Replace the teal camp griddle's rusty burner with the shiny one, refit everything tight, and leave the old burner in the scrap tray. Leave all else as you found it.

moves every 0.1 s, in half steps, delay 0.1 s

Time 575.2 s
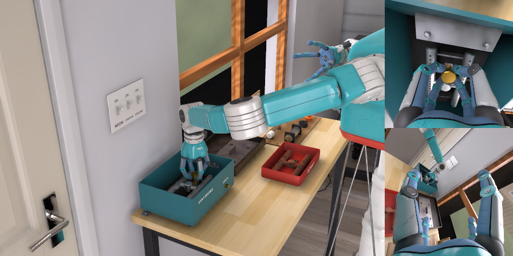C525 R595618630412506453453491588126t500427623i572500623m500572623r428500623e692664672 L495690565500600499597500522020t500516622i517500622m500482622r483500622e528613505

L500492500500598500500
L497492498502592501500t500468473m500545454
L498494499502560501500
hold
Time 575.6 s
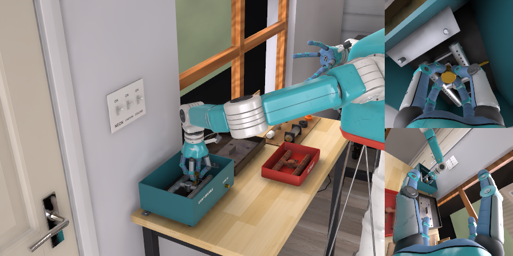C525 R595618630412506453453491588126t500427623i572500623m500572623r428500623e692664672 L496690565500600500591500459020t500514621i515500621m500481622r482500622e528612505

L496494499500508500500t500469474i459499457r545499454
hold
hold
Lt500475483i465499471m500540468r539499469
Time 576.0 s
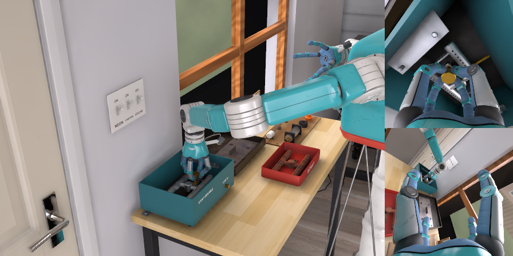C525 R595618630412506453453491588126t500427623i572500623m500572623r428500623e692664672 L496690565500600500589500455021t500514621i515500621m500480623r481500623e528612505

Lt500491495i486499492m500517492r516499492
Lt500501500i501500500m500500501r500500501
Lt500502500i502500500m500498500r499500500
Lt500502500i502500500m500497500r498500500
Lt500501499i502500499m500497499r498500499
Lr498500499
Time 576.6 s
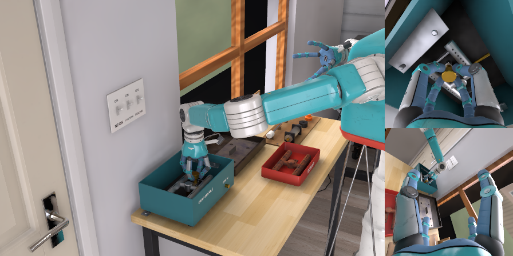C525 R595618630412506453453491588126t500427623i572500623m500572623r428500623e692664672 L495689565500600500589500454028t500519622i519500622m500478623r479500623e528612505

hold
L501496498
L501482498t500499499
L501464498500498500500
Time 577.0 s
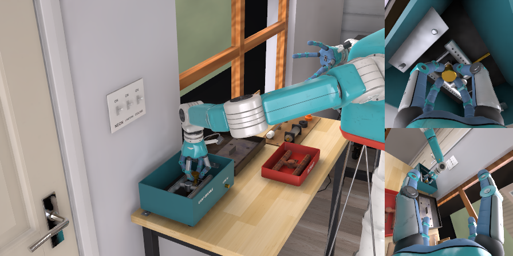C525 R595618630412506453453491588126t500427623i572500623m500572623r428500623e692664672 L495688565500600500589500454030t500520621i520500621m500476623r477500622e528611505

L502450501500496500500
L507442507500492500500t500500502i500500502m500503501r503500501
L521440532500484500500i499500502m500504501
L537446561500478500500r504500500
